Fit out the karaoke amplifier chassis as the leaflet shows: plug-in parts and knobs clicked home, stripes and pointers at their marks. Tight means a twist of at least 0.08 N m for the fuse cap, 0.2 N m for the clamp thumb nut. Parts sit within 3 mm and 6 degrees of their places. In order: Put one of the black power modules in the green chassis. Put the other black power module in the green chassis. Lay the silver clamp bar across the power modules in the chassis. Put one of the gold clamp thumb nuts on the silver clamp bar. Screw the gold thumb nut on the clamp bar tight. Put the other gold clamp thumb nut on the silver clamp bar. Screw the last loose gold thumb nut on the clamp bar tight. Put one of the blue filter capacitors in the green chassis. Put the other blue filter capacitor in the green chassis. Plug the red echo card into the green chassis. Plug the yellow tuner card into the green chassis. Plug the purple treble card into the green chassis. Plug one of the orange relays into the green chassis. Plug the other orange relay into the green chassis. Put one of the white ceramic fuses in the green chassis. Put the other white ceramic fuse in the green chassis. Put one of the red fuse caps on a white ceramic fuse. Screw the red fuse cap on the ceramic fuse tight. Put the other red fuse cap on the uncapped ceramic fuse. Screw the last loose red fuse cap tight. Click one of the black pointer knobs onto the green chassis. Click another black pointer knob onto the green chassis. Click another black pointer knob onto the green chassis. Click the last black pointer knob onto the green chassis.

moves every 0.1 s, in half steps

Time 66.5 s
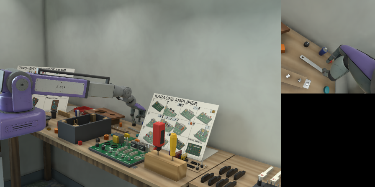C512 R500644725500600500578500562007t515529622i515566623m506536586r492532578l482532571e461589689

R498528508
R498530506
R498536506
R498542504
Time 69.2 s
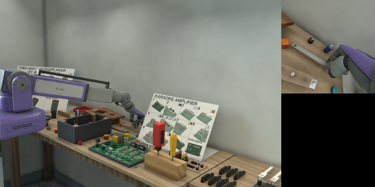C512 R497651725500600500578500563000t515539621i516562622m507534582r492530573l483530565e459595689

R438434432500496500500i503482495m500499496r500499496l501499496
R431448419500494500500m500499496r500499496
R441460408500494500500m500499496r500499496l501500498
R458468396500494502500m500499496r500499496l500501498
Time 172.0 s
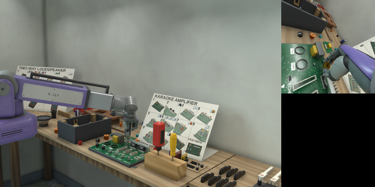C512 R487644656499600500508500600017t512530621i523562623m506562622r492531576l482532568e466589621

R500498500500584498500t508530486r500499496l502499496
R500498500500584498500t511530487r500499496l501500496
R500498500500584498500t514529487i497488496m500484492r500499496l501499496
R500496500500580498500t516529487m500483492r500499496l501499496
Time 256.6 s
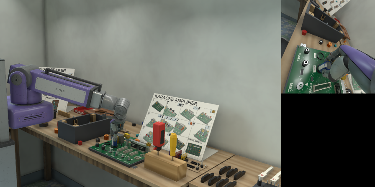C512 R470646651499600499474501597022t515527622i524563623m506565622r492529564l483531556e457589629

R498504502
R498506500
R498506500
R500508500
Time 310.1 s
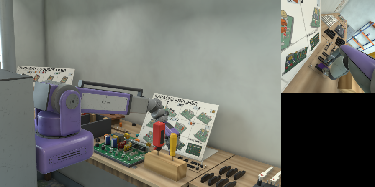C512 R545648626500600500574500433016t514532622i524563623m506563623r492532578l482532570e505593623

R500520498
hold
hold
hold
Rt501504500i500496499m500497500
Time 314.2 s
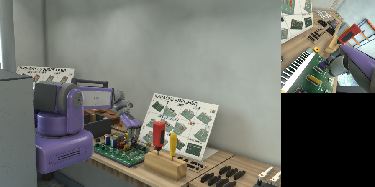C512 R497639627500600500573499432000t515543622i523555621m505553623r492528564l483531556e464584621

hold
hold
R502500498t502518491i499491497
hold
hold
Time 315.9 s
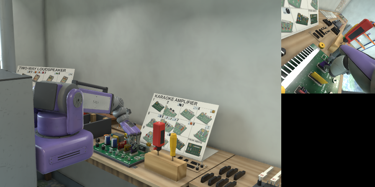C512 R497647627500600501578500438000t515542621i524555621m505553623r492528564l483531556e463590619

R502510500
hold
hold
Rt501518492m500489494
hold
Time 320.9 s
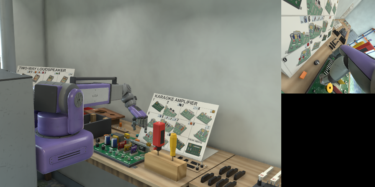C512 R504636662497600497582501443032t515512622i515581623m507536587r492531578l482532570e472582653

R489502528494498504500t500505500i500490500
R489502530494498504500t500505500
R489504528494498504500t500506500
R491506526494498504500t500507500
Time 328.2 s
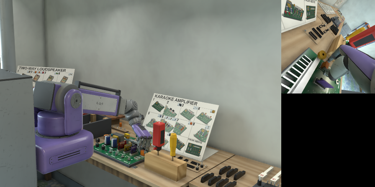C512 R508651622490599489574499433001t516532621i516563622m507533570r492528564l483531556e478594622

hold
R500502498
hold
hold
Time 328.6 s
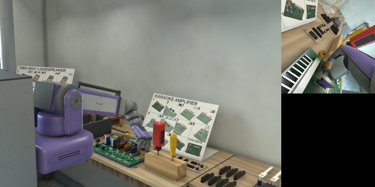C512 R508652622490599488574499433001t516532621i516563622m507533570r492528564l483531556e478595622

hold
Rt502522491i504477493r499501499l500500501
R502502498t503526488i505473490
R502506498t503526488i505472490
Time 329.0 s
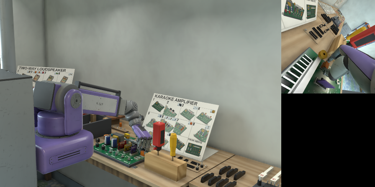C512 R508652622490599488574499433001t515532621i516563622m507533570r492529564l483531557e478595622

R500510498t503526488
R500512498
R500518500
R502522500
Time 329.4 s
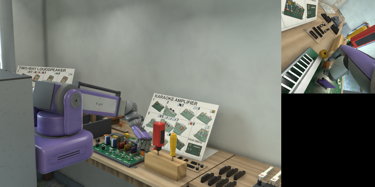C512 R508653622491599488574499433000t515533621i516563622m507533570r492529564l483531557e478596623

R502524498
hold
hold
R502510498t503520492i504478493r500500499
R502498498t501507498i501493498
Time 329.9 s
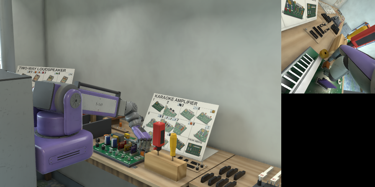C512 R508654622491599489574499433000t514533620i516563622m507533570r492529564l483531557e478596623

R502496498t500499500i500501500r499500500
R502494498r499500500
R500492498i500501500r500500499
R500488498t500500499i500501500r500500499
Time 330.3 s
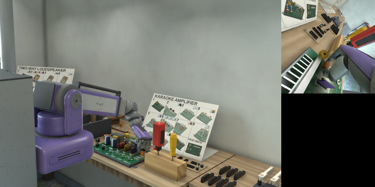C512 R508652622490599489574499433004t515530621i516565622m507533570r492529565l483531557e478595622

R500468498t500499499i500502500
R502444502500498500500i500502500
R503430524500484500500t500498500m500500503r500500502l500500502
R504432552500468500500t500498501i499502500m500502506r500500503l500500508
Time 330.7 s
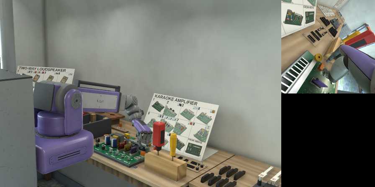C512 R509643624491599488576500436006t514529620i516567622m507533571r492529565l483531557e478588623

R507452582500454500500t500497502m500502510r500502509l500500506
R510476602500446500500i499502501m500501505l500501508
R512492609502446500500m499500507r499501506
R510498598502452500500m499501506r499501505l500501506
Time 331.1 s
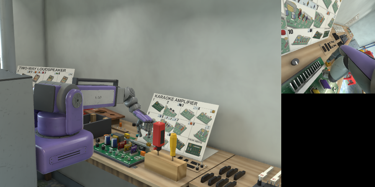C512 R511637642495599485593500464011t514526622i515569623m507534579r492530574l482532566e475582633

R506500562502468500500m499502507
R503500526m500501503r500501502l500501504
Rm500501502
Rm500501501
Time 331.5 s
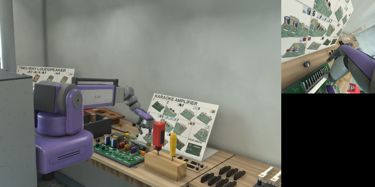C512 R512637650497599485598500478012t514526622i515570623m506535586r491532578l482532570e475583638

hold
R496498510502498500500t501501500i501497500
R485496531506494498500t501506499i501492499m500500499r500499498l501500500
R476494559508490498500t500501500i500498500m500500501r500500499l500500501
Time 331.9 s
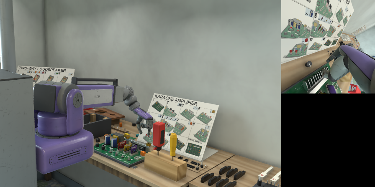C512 R510637653498599487598500479009t515527622i515566623m506536586r491532578l482532570e474582639

R467496581512488498500t500501500m500500501
R463498595514486499500l500500501
R458498599516486499500
R458498601516484499500
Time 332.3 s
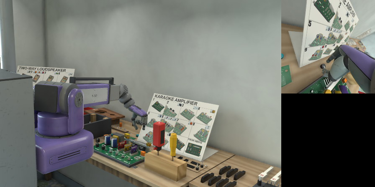C512 R503636671500600495599499488009t515528622i515567623m506536587r491532578l482532570e467582650

R458498601516484501500
R460498601516484501500
R460498601518484501500
R460498599518484501500
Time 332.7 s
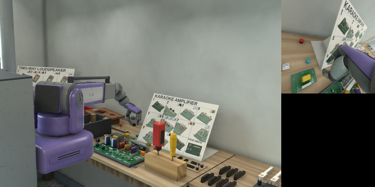C512 R496636690500600503600500498009t515528622i515567623m506536587r491532578l482532570e461583662

R460498599516484501500
R460498599516484501500
R460498601516484503500
R460498599516486503500
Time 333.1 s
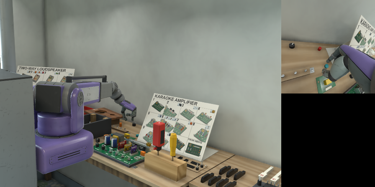C512 R487636713499599515600500510009t515528622i515567623m506536587r491532578l482532570e456584675

R460498599518486503500
R458498601518484503500
R460498599516484503500
R463504597516484503500
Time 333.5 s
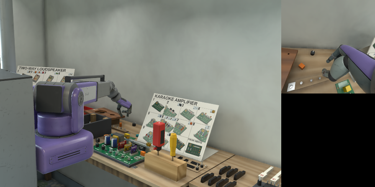C512 R479636734495597524598500520009t515528622i515567623m506536587r491532578l482532570e451585688

R465512593516484505500
R471524573514488504500
R484536543510492502500
R493534516
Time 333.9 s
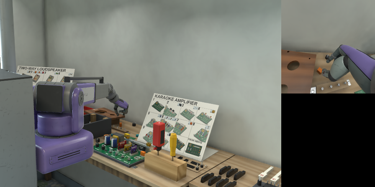C512 R473641750491594532596500528009t515528622i515567623m506536587r491532578l482532570e449591698

R500522502
R500508498
hold
R500498496
hold
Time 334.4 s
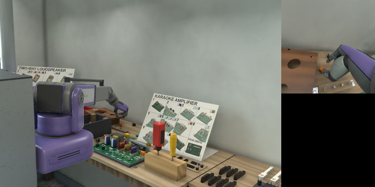C512 R473645751491594533596500529009t515528622i515567623m506536587r491532578l482532570e449594698

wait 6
R500496498
hold
hold
R500496496
hold
hold
R500506504
R498514510
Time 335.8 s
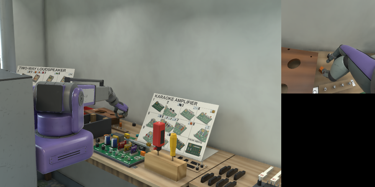C512 R473645751490594533596500529009t515528622i515567623m506536587r491532578l482532570e449594698

R498518508
R500514502
R500508498
hold
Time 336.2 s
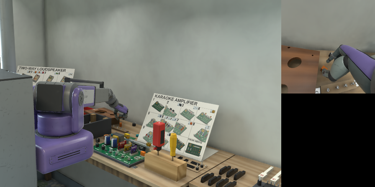C512 R473648752491594532596500529009t515528622i515567623m506536587r491532578l482532570e449597700

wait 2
R500500498
R500504498
R500508498
R500508496
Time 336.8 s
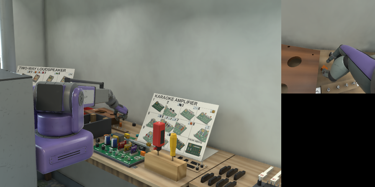C512 R473650752490594532596500529009t515528622i515567623m506536587r491532578l482532570e449598700

R502508496
R502508498
R500510498
R500510498
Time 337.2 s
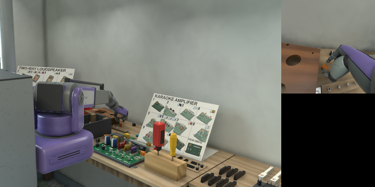C512 R473652752490594533596500529009t515528622i515567623m506536587r491532578l482532570e449601700

R500510498
R500508498
R500510498
R500510496
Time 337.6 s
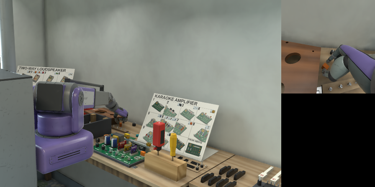C512 R473655752490594533596500529009t515528622i515567623m506536587r491532578l482532570e449603700

R500506496
R500502498
hold
hold
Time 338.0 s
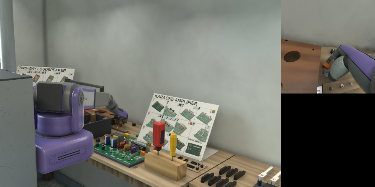C512 R473656752490594532596500529009t515528622i515567623m506536587r491532578l482532570e449604700

hold
Rt500503500i501496499
Rt500505500i501495499
Ri500497499
Rt500504500i499502500
Rt500504500
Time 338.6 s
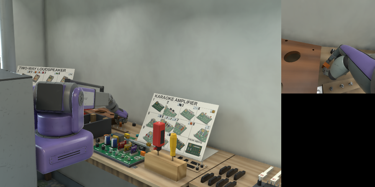C512 R473656752490594533596500529002t515533622i516563622m506536587r491532578l482532570e449604700

Rt500504500i500503501
Rt500504500i500507501
Rt500504500
Rt500504500
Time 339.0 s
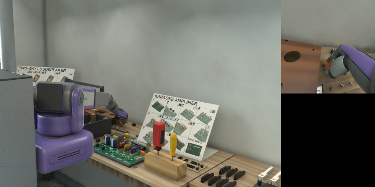C512 R473656752490594533596500529001t515537622i515570623m506536587r491532578l482532570e449604700

Rt500504500
Rt500504500
Rt500504500
Rt500504500
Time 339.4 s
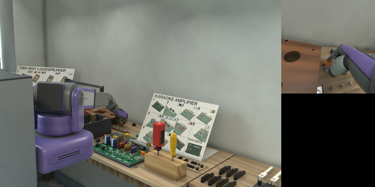C512 R473656752490594533596500529000t515540623i515571623m506537588r491532578l482532570e449604700

Rt500503498i500493499m500499499
Rt500504497i500491499m500498496r500499496l501500497
Rt499503499i500495499m500499499r500499500l501500500
Rt500504499i500498500
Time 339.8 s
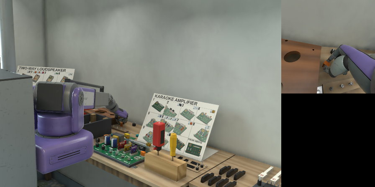C512 R473656752490594533596500529000t515540622i515567623m506536586r491531577l482532569e449604700

Rt501510496i501494499m500499497r500499498l501500499
Rt502515494i502489498m500498496r500499496l501499496
Ri502488498l502499496
R500494498m501498496r500499496l502500496
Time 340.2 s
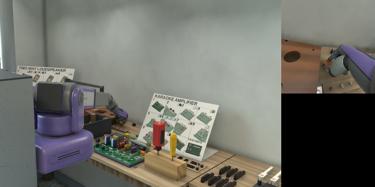C512 R473656752490594533596500529000t516541622i516567623m506536585r492530575l483531566e449604700

R500492498i501487497m501498496r500499496l502500496
R500488496t501514494m501498496r500499496l501499496
R500484496m500498496r500499496l500499496
R500478498m500498496r500499496l500500497
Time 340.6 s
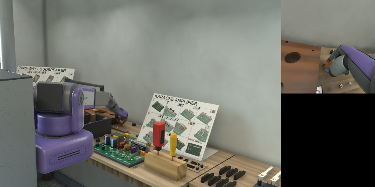C512 R473654752490594533596500529000t516541622i515566623m507536584r492529571l484530561e449602700

R500476498
R500472498m500498496r500499496l500500498
R500468498
R504470494
